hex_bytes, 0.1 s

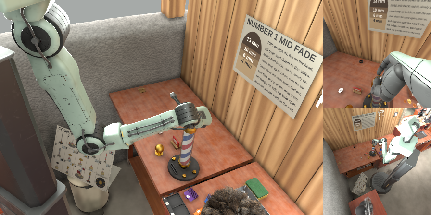R 163 775 841, -23 87 44, 89 0 45, 4, tips 23 40 128, 24 75 131, 8 53 90, -13 48 80. Base. Camera 1836, 3 64 77, 100 -5 0

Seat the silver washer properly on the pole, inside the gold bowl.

800800800800800800FEA7FF8157FE8007F07F18007F37E68008007DA800800800
